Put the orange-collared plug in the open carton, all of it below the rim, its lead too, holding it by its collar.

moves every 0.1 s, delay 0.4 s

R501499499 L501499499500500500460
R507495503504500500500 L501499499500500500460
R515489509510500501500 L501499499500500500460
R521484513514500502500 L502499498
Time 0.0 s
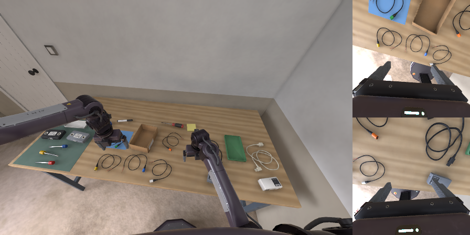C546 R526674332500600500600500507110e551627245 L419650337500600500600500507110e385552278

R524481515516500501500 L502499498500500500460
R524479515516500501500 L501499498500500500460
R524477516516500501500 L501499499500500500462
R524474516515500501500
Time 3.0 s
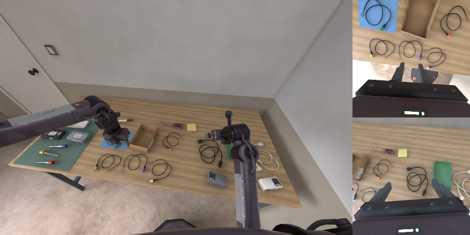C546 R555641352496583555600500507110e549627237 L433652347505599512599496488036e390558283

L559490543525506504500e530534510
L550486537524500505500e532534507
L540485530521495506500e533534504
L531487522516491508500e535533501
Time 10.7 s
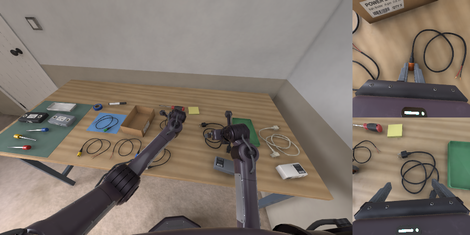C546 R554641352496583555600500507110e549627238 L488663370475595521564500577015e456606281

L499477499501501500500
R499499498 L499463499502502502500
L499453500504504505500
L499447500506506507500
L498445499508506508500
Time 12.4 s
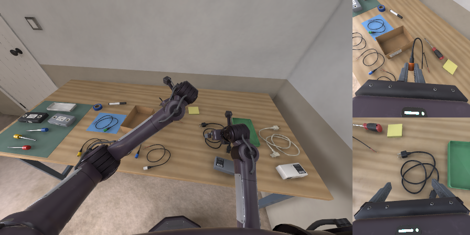C546 R554641352496583555600500507110e548627237 L487605370462576552580500560015e439593293

L472463502507508504500
L465462503507509504500
L459463504507510503500
L455471504505509502500
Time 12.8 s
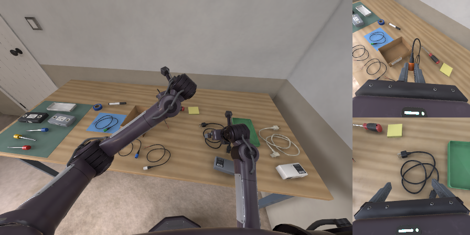C546 R554641352496583555600500507110e548627237 L482592371463570561585500553015e431590294

L451481504503508502500
L452489504501507501500
L456495503501506500500
L462499503501504500500
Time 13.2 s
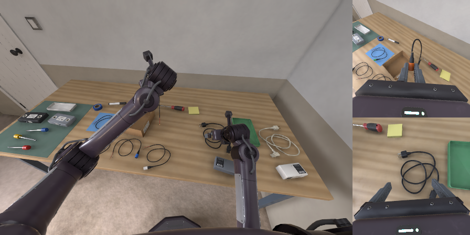C546 R554641352496583555600500507110e548627237 L466577373469562572592499540015e421593289

L468500502500503501500
L475500501500503501500
L481500501500502500500
L487499500500501500500
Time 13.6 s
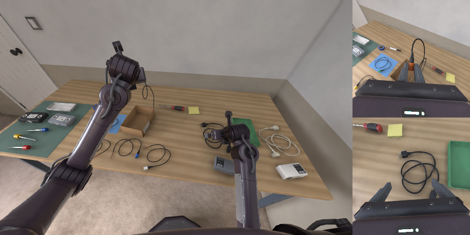C546 R555641352496583555600500507110e549627237 L446573375477561576595499530015e420603281

L493499500
L497499499
hold
L500499499500501500500
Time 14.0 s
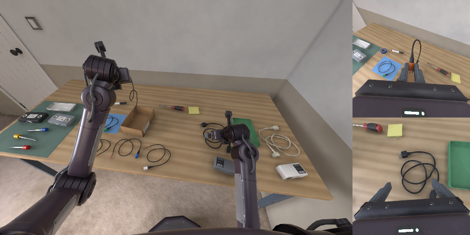C546 R554641352496583555600500507110e549627237 L436573376480561577597500526015e423606278

hold
hold
hold
R500499499
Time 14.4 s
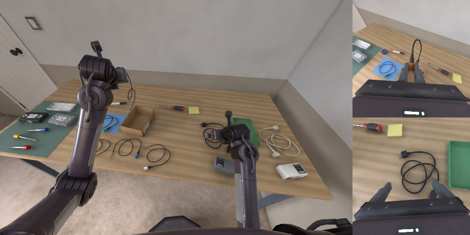C546 R554641352496583555600500507110e549627237 L435573376480561577597500526015e423607278

hold
L502499498
hold
hold
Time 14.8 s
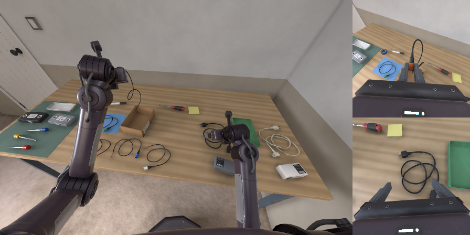C546 R555641352496583555600500507110e549627237 L435573376480561577597500525015e423607278

hold
hold
hold
hold
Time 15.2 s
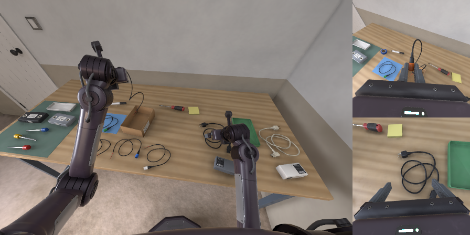C546 R554641352496583555600500507110e549627237 L435573376480561577597500525015e423607278

hold
hold
hold
hold
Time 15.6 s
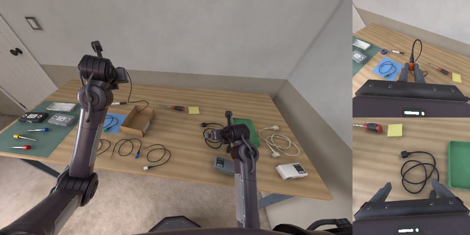C546 R554641352496583555600500507110e549627237 L435573376480561577597500525015e423607278

hold
hold
hold
hold
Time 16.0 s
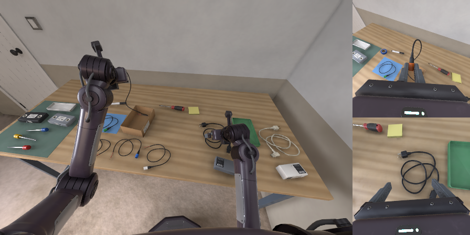C546 R554641352496583555600500507110e549627237 L435573376480561577597500525015e423607278

hold
hold
hold
hold
